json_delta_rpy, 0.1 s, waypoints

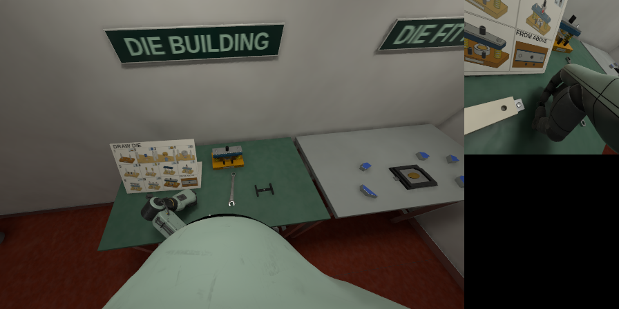R 436 199 10, 0 0 -100, 67 -74 0, 4, tips 23 39 128, 25 71 130, 8 54 78, -14 51 69. Base. Head -6 52. Camera 105 -7 846, 61 -6 -79, -10 -99 0

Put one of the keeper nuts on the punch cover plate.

{"arm": {"position": {"x": 1.7, "y": -2.6, "z": 12.8}, "rotation": {"roll": -0.4, "pitch": 0.2, "yaw": 0.4}, "grip": 0.00, "thumb": {"thumb_x": 0.5, "thumb_y": 3.0, "thumb_z": -1.3}, "index": {"index_x": 0.5, "index_y": -3.1, "index_z": -1.3}, "middle": {"middle_x": 0.0, "middle_y": -0.5, "middle_z": 0.6}, "ring": {"ring_x": 0.0, "ring_y": -0.3, "ring_z": 0.3}}}
